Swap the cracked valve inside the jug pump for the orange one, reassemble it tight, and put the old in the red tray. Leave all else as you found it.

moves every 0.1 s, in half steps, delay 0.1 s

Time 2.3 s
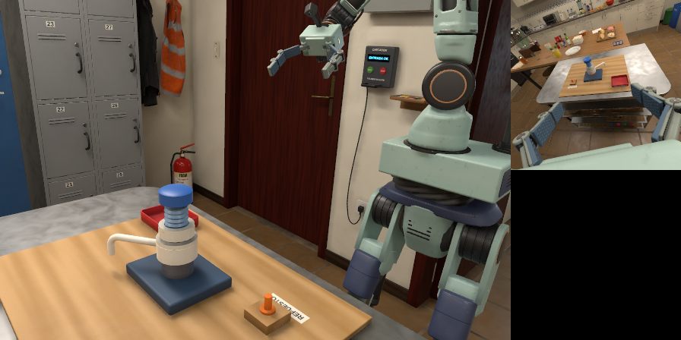C519 R524518492452551429418503557138e602431486

hold
R496502493502500499500
R489504480505500497500
R478508459512498495500
R465514437519498493500
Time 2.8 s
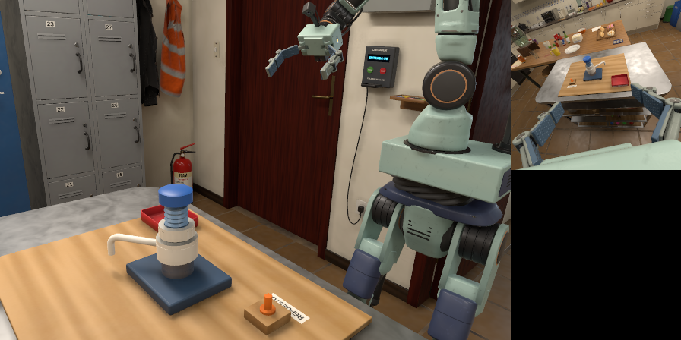C519 R521519487454556431418503557138e604431484

R456518420522496489500
R453520413523496490500
R449520412525498490500
R450518410525498490500
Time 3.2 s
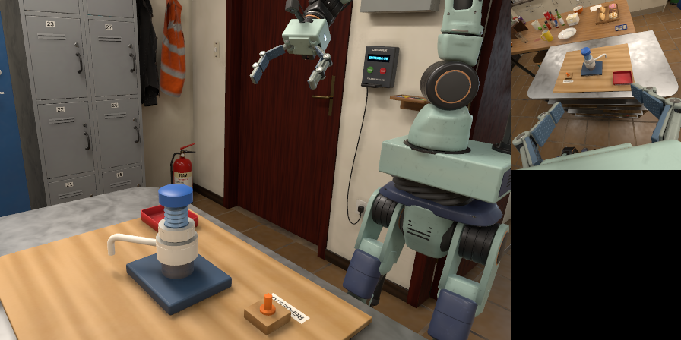C519 R513523471460568439416500555138e608430481

R448518409524496488500
R448520409524496488460
R448520409523496490460
R450518408523496490460
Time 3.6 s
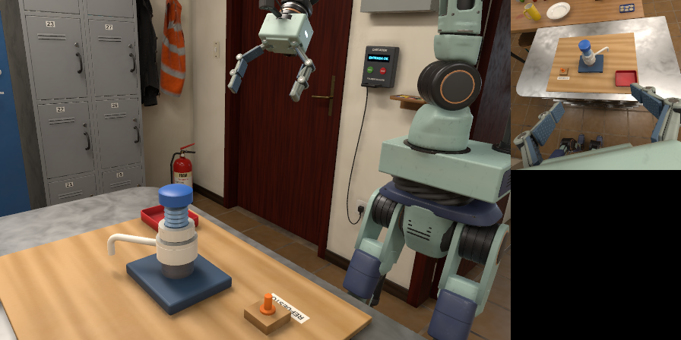C519 R501527451469582452415498552133e603431479

R450518410524496488460
R448520409524496488469
R449520407522496489500
R450520408522494489500
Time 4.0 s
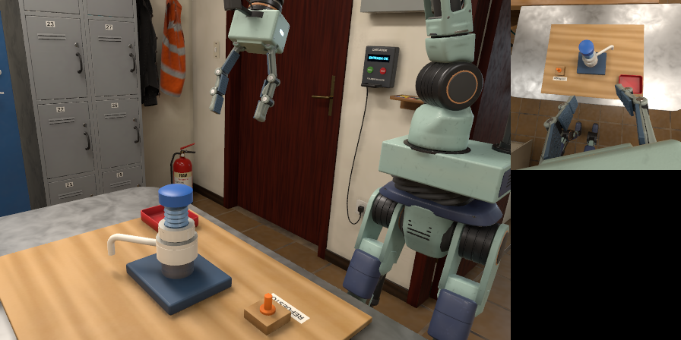C519 R490531431479592467413497548084e587433474

R450520410522494487500
R450520410522496487500
R449522412522496487500
R451520414522494487500e409586423
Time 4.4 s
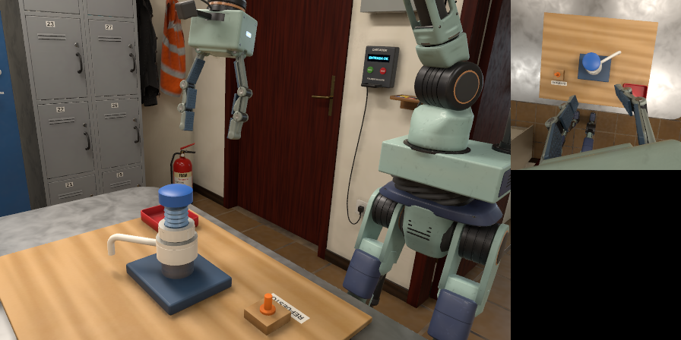C519 R480535411490598484410498544084e566443461

R456524424517494490500
R463530438515496492500
R475530456510498494500
R482526468507498498500
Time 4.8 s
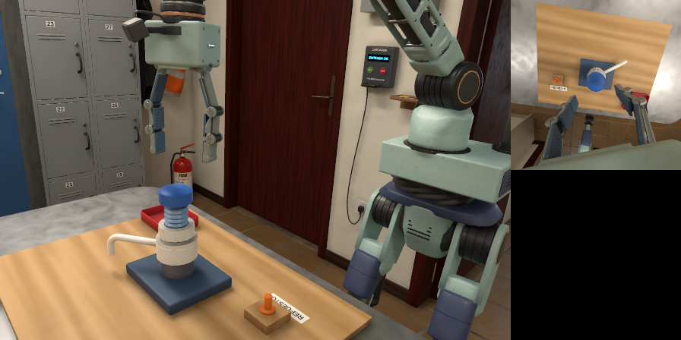C519 R471541396499600498409500541084e549463445

R490514485504498499500
R495506495
hold
hold
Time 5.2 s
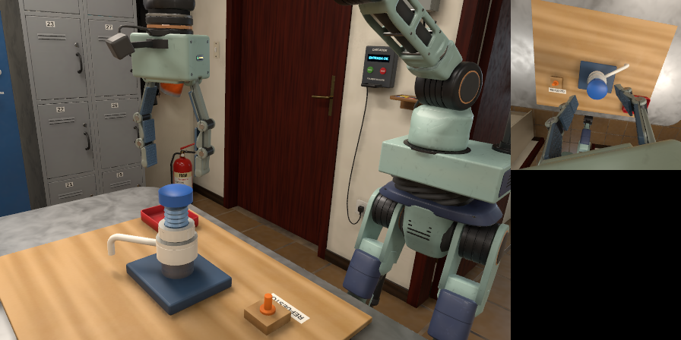C519 R470545393500600501408500540084e544472439

hold
hold
R499510502498506499496
R499526504500510500500
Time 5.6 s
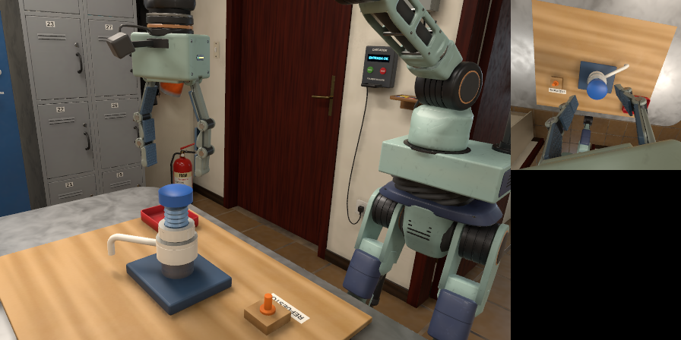C519 R470545393500600500409500541084e544472439

R498550506500518500500
R501570504500524500496
R501576502500526500500
R500572500500524500500
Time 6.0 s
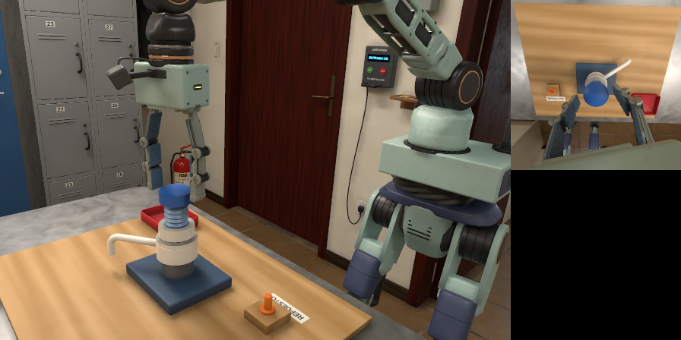C519 R469557394500600500416500554076e544473439

R500560500500520500500
R500544500499514502500
R502532501499510502500
R500526500500508500500
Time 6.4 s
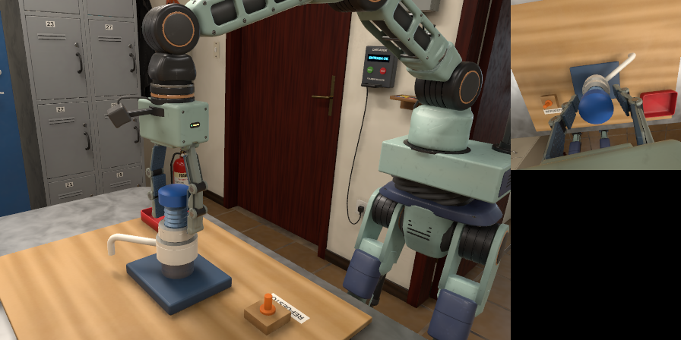C519 R470568394500600500424500565076e543476437

R500516500
R500504500
hold
R500498500500500500473
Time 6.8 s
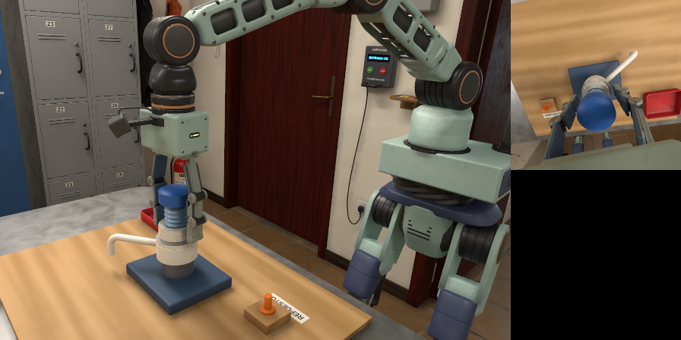C519 R470571394500600500426500567076e542477437

hold
hold
hold
hold
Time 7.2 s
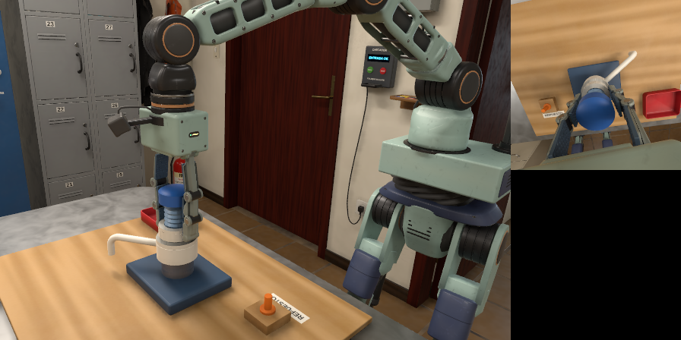C519 R469571394500600500426500567058e542477437

hold
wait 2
R501500498500464500500
R501500498500428500500
R501500498498404499500e487500524
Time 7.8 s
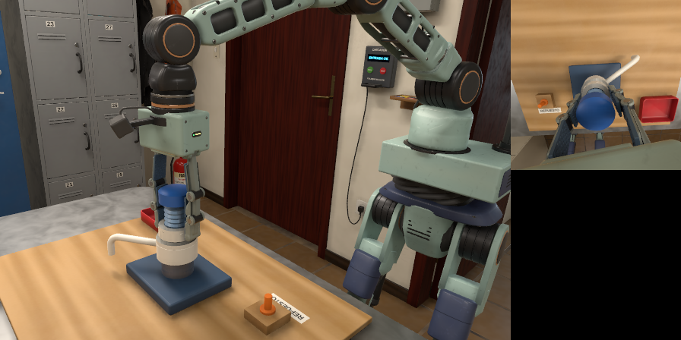C519 R469571394500600500415500553057e542477437

R501500498498390499500
R502500499498386499500
R503500497498388499500
R503500497498388499500
